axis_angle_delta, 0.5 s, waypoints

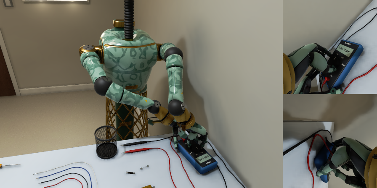R 434 168 23, 69 16 -71, -22 97 0, 81, tips 12 -12 103, 17 85 105, 3 81 106. L 479 180 49, 0 0 -100, -4 -100 0, 14, tips 8 -19 104, 17 -57 105, 6 -37 60. Camera 968 -173 588, -84 22 -49, 24 97 3

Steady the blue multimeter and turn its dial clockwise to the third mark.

right position: 0.1 0.1 -0.1; rotation: 0.57 -0.22 -0.79 0.3; gripper: 6.8; thumb: 0.3 1.9 0.4; index: 0.1 -0.8 0.2; middle: 0.1 -1.3 -0.1
left position: 0.0 0.0 0.0; rotation: -0.80 0.54 -0.25 0.1; gripper: 1.8; thumb: -0.4 0.3 0.0; index: 0.6 -0.3 0.0; middle: 0.0 0.0 -0.1
